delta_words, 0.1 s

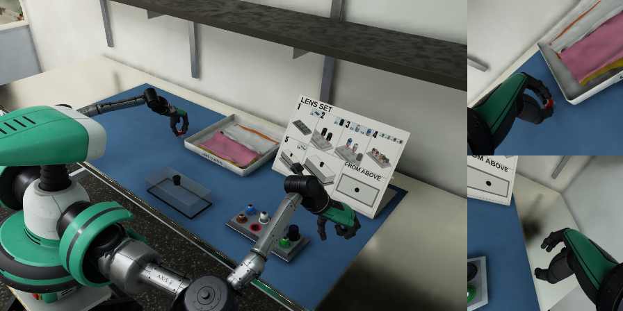R 265 761 767, 5 100 2, 99 -5 15, 45, tips 15 17 125, 24 77 125, 6 77 125, -10 40 66, -21 39 60. L -228 854 1465, 2 100 3, -67 4 -74, 17, tips 15 -30 124, 24 -61 126, 6 -62 125, -10 -42 56, -22 -42 51. Base. Camera 906, 0 55 83, 100 0 0

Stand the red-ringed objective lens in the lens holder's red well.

R right 0 close 1t500500500i500500500m500500500r500500500l500500499 L up 11 close 15t502489497i499506498m499505498r500500500l501500500 B500500500
